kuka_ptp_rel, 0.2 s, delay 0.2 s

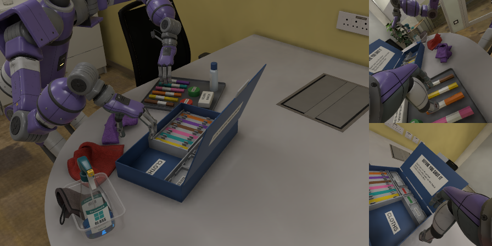R joints 52 42 9 110 52 -92 -5, 523 -346 213, 8 2 -100, 96 26 8, 72, tips 15 3 124, 21 90 126, 4 91 125, -13 91 121. L joints 118 73 -113 117 110 -42 -55, 393 206 94, 0 0 -100, -14 99 0, 38, tips 15 -18 125, 21 -72 125, 4 -72 125, -13 -72 122. Torso joints 399. Base. Camera 966 -1146 847, -28 78 -56, 95 32 -4

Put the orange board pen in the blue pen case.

R: PTP_REL {A1 0.23, A2 0.08, A3 0.02, A4 0.05, A5 0.11, A6 -0.16, A7 0.08}
R: GRIP(71.9)
L: PTP_REL {A1 -1.13, A2 -2.05, A3 -3.48, A4 -2.48, A5 1.84, A6 3.10, A7 -5.07}
L: GRIP(26.8)
L: SET_thumb({thumb_x 0.1, thumb_y -3.4, thumb_z -0.5})
L: SET_index({index_x 0.0, index_y 2.5, index_z 0.0})
SET_torso({t1 -1.3})
